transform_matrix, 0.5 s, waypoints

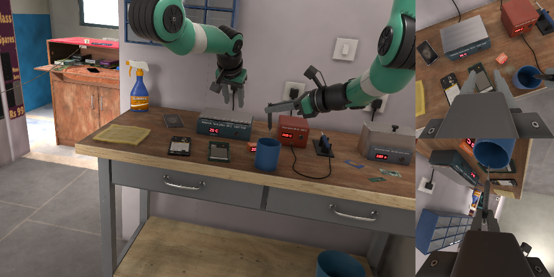R 225 -3 198, 48 79 -39, -88 42 -22, 10. L 269 110 193, 61 -9 -78, -25 -97 -8, 36. Base. Camera -703 37 447, 92 14 -37, 18 -98 8
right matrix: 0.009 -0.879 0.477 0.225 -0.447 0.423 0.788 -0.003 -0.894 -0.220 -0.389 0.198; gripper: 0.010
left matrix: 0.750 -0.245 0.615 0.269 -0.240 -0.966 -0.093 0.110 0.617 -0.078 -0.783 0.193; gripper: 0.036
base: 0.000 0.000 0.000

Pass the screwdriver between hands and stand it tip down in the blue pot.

right matrix: 0.009 -0.879 0.477 0.220 -0.448 0.423 0.787 0.001 -0.894 -0.221 -0.390 0.125; gripper: 0.000
left matrix: 0.749 -0.245 0.615 0.269 -0.240 -0.966 -0.093 0.110 0.617 -0.078 -0.783 0.193
